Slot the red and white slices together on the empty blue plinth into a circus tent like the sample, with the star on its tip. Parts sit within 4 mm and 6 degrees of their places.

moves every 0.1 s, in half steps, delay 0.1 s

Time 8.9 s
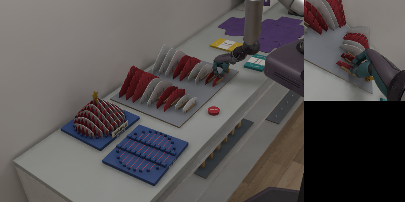C535 R566737638487599510422483560000t515538625i524553626m506552626r490540565l479540559e594603611

R501472498r500500497
R501472498
R503476500
R503484500r499501499l500501499
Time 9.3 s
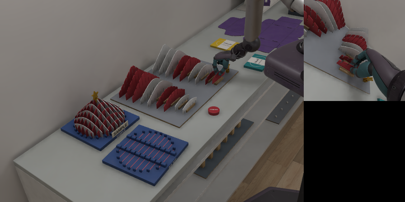C535 R566732638487599510422483560000t515539624i524553626m507552626r491540562l479540556e595599610

hold
hold
hold
R500494497
R498486496
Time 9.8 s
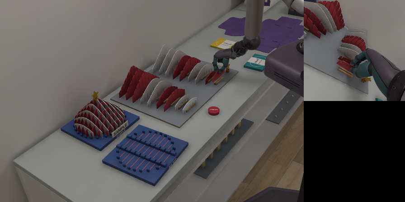C535 R566731638487599510422483560000t515539624i524553626m507552626r490541561l478541555e595597609

R489470485
R477458472
R455456451
R437464433500500497500
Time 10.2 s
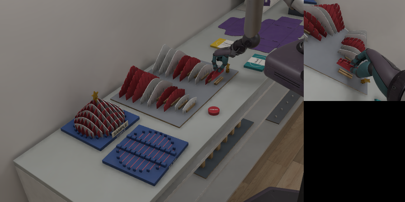C535 R564727636487599510422483560000t515539624i524553626m507552626r490541561l478541555e594593607

R420476418
R412484409501498496500
R409490404t501506498e414488416
R407492405501498496500
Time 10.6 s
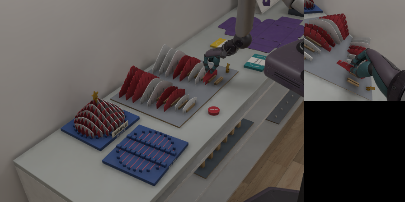C535 R551722624488599510421484560000t515539624i524553626m507552626r490541561l478541555e584588597

R409492404
R409492404501500496500
R409492404
R406492404501500496500
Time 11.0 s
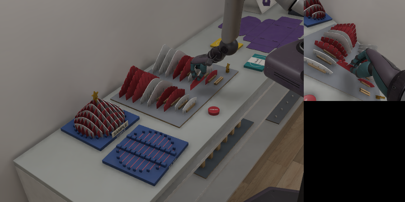C535 R535721607490599511421486559000t515539624i524553626m507552626r490541561l478541555e571586581

R406492404
R407492402
R409492404500498497500
R409492404501498496500
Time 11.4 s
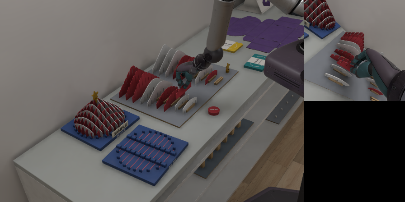C535 R518720591492599511420487559000t515539624i524553626m507552626r490541561l478541555e561586563

R407492405
R407492405503500497500
R407492405
R410490405501500496500
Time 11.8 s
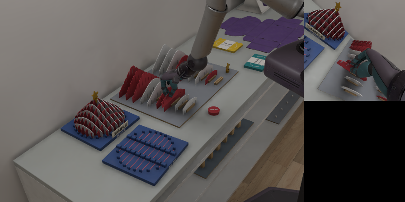C535 R504719577494599511420489558000t515539624i524553626m507552626r490541561l478541555e556588542

R416490410e500546352
R421490417e502538402
R424492419500498500500e496526471
R421492420e488518524
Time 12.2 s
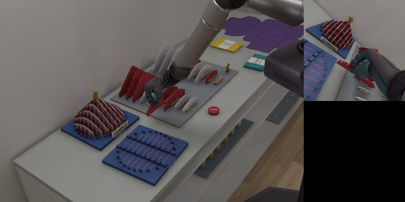C535 R489718561497599512419490558000t515539624i524553626m507552626r490541561l478541555e555594518

R418494414500500497500e481524541
R413494410
R416500410501500496500
R427512422
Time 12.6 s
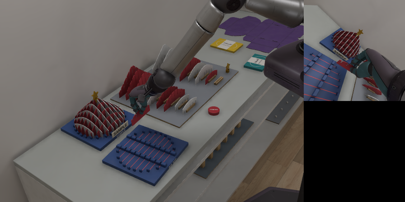C535 R472717544497599512419491558000t515539624i524553626m507552626r490541561l478541555e553598522

R443526438
R461540459
R480546475
R492540488
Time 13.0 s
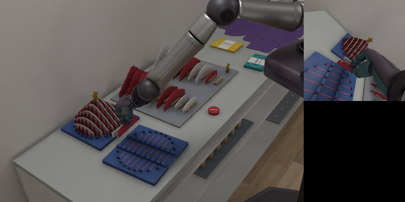C535 R461721533499599513419492558000t515539624i524553626m507552626r490541561l478541555e549610524

R500528494
hold
R503504500
hold
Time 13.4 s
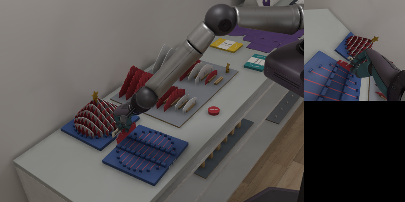C535 R459727531499599513419492558000t515539624i524553626m507552626r490541561l478541555e548616524

hold
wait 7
R504506498503492497500e500510494
R504516498504486495500
R504520495
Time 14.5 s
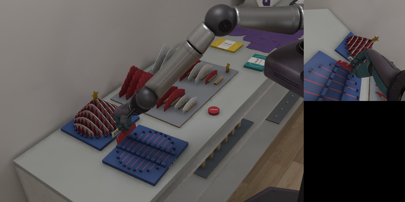C535 R459727531499599513418492557000t515539624i524553626m507552626r490541561l478541555e548617523

R503514497t502507499
R503512497500498500500
R503514497
R501514496
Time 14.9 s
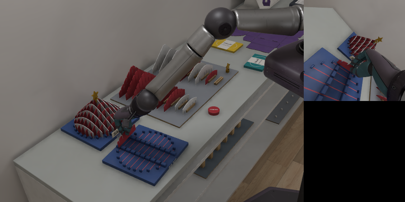C535 R459730531500599514415493552000t516539625i524553626m507552626r490541561l478541555e548619523

R498514496
R498508493502500501500
R499506492
R498500490503500503500
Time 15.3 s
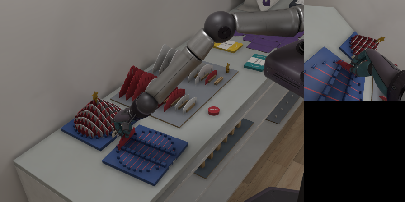C535 R459733530500599514415493552000t516539625i524553626m507552626r490541561l478541555e548622523

R501500493
R504502498498500506500
R506506502494500508500
R506508505489498509500
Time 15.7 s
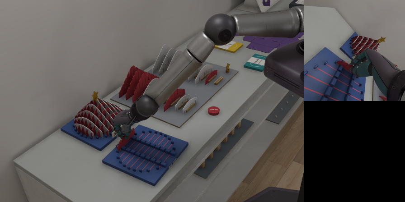C535 R458733529499599515415491552000t516539625i524553626m507552626r490541561l478541555e548623522

R508508506489500509500
R507504504492500506500
R506502502
Rt500507498i499498500
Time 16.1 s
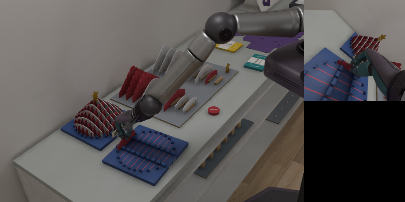C535 R459735530494599509415490552000t516539625i524553626m507552626r490541561l478541555e548622521

hold
hold
Rt500503499i500499499m500498499
Rt501500500i500500499m500499500
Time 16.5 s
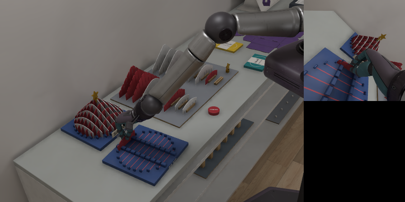C535 R459735530493599509415490552000t516539625i524553626m507552626r490541561l478541555e548622521

R503498500t500498500i500502500m500502500
Rt500496500i500504500m500504500
Rt500490499i500510500m500511499r500500501l500500501
Rt500492499r500500502l500499502
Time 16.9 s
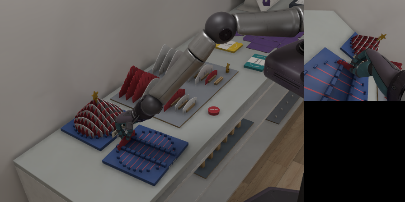C535 R459735530494599509415490553003t516537625i524555626m507555626r490541561l478541555e548622521

Rt499496500i500505500m500506500r500499503l501498503
Rt499500500m499501500r500499503l501499503
Rr500500502
Rr500500502
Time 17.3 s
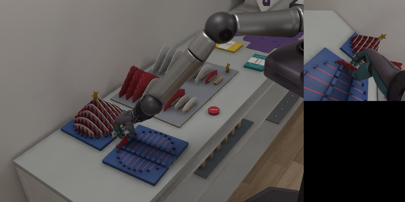C535 R459735530494599509416490553018t515531625i524563626m506563625r490540564l479539559e548622521

hold
Rr500500501
R503492500
R503482500
R503460500
R504436501e506448502
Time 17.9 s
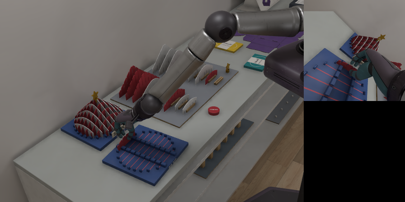C535 R459734530494599509416490553017t515531625i524563626m506563625r490540566l479539559e548621521

R508416506e510428506
R517408514e515416507
R531414532e521412510
R548428552e523414507
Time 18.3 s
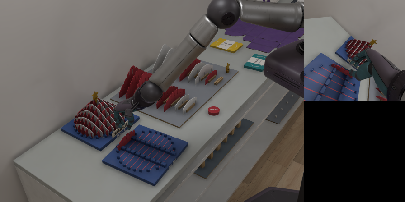C535 R460720532493599509415490552017t515531625i524563626m506563625r490540566l479539559e550609522

R567448573500502500500e527422499
R579466589e527438484
R581484590499502502500e524462463
R572494579500502503500e519486450
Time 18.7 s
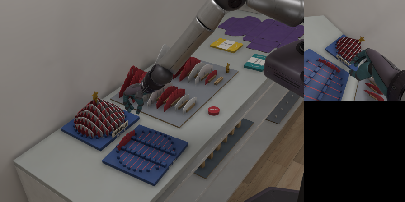C535 R471712544493599509416489553017t515531625i524563626m506563625r490540566l479539559e554595521

R562502566e510496467
R559506561500504500500e502486520
R568508574500504500500e496468588
R579510589e498460635
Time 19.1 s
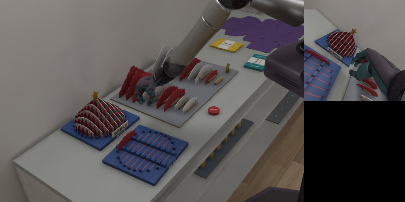C535 R481712556492599509417489554017t515531625i524563626m506563625r490540566l479539559e557592516

R589512599500502503500
R590512601
R592514599
R592512599500502503500
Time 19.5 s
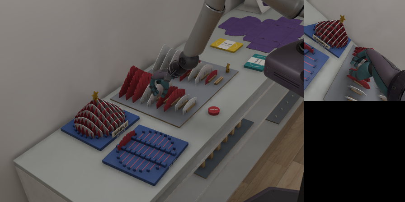C535 R496714573491599509418488556017t515531625i524563626m506563625r490540566l479539559e557586541

R595514602
R593514603500502503500
R593514606
R593514603499502502500
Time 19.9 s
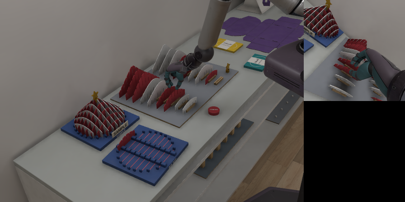C535 R511717591490599510419486556017t515531625i524563626m506563625r490540566l479539559e562584562

R593514603499502502500
R595514602500504503500
R595512605
R595512605500502503500
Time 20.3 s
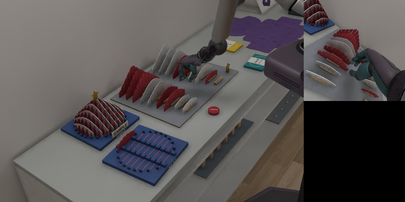C535 R527720609489599510420486558017t515531625i524563626m506563625r490540566l479539559e571586581

R595514605500502503500
R593516603500502503500
R590518601
R587520598500502503500
